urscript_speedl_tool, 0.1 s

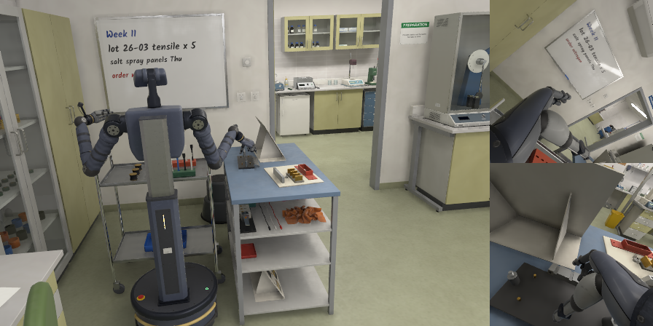R 0 731 2504, -2 94 34, 100 0 5, 69, tips 15 -12 123, 16 101 125, 6 44 75, -10 40 66, -21 39 60. L -895 381 2373, 86 -8 50, 50 -4 -87, 96, tips 15 12 123, 21 -106 124, 4 -106 125, -13 -107 122, -28 -104 102. Base. Camera 1661, -1 31 95, 100 4 0

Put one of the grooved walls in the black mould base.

speedl(in_tool([-0.033, 0.054, -0.003, 0.35, 0.17, 0.13]), a=5) # right
rq_move(114) # right
set_thumb([0.000, 0.048, 0.001]) # right
set_index([-0.001, -0.029, 0.000]) # right
set_middle([0.000, 0.000, 0.000]) # right
set_ring([0.000, 0.000, 0.000]) # right
set_little([0.000, 0.000, 0.000]) # right
speedl(in_tool([0.000, 0.000, 0.000, 0.00, 0.00, 0.00]), a=5) # left
rq_move(0) # left
set_thumb([0.000, 0.000, 0.000]) # left
set_index([0.000, 0.000, 0.000]) # left
set_middle([0.000, 0.000, 0.000]) # left
set_ring([0.000, 0.000, 0.000]) # left
set_little([0.000, 0.000, 0.000]) # left
set_base([0.000, 0.000, 0.00])
